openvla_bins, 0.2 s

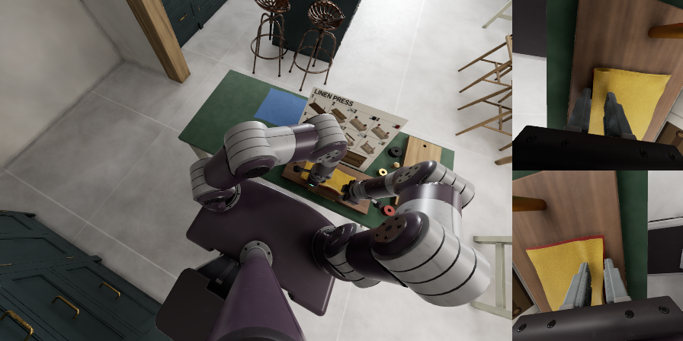R 420 113 815, 7 22 97, -44 88 -16, 23. L 267 41 843, 8 21 98, 44 -89 15, 23. Base. Camera 855, 0 -36 -93

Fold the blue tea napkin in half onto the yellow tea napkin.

128 127 123 128 128 128 75 128 127 123 128 129 127 75 128 128 128
